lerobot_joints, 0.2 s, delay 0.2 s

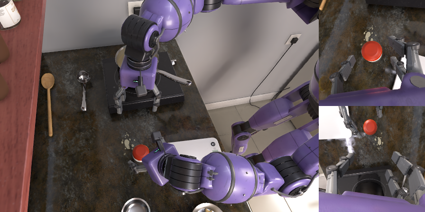R joints 100 31 -59 64 -101 92 -25, 685 40 198, 4 9 -99, 97 -22 2, 93. L joints 49 23 9 86 49 -90 132, 675 158 67, 33 -53 -78, -85 -53 -1, 93. Torso joints 473. Camera 702 432 750, -12 -56 -82, -99 12 6
{"right_j1.pos": 100.4, "right_j2.pos": 31.2, "right_j3.pos": -59.2, "right_j4.pos": 64.1, "right_j5.pos": -101.1, "right_j6.pos": 91.6, "right_j7.pos": -25.1, "right_grip.pos": 73, "left_j1.pos": 49.2, "left_j2.pos": 22.6, "left_j3.pos": 9.1, "left_j4.pos": 85.7, "left_j5.pos": 48.6, "left_j6.pos": -89.5, "left_j7.pos": 131.6, "left_grip.pos": 73, "t1.pos": 473.1}

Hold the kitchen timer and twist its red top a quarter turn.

{"right_j1.pos": 99.9, "right_j2.pos": 22.6, "right_j3.pos": -61.3, "right_j4.pos": 56.0, "right_j5.pos": -104.2, "right_j6.pos": 87.0, "right_j7.pos": -15.2, "right_grip.pos": 73, "left_j1.pos": 45.2, "left_j2.pos": 25.0, "left_j3.pos": 20.9, "left_j4.pos": 85.3, "left_j5.pos": 67.9, "left_j6.pos": -90.5, "left_j7.pos": 114.5, "left_grip.pos": 73, "t1.pos": 473.1}
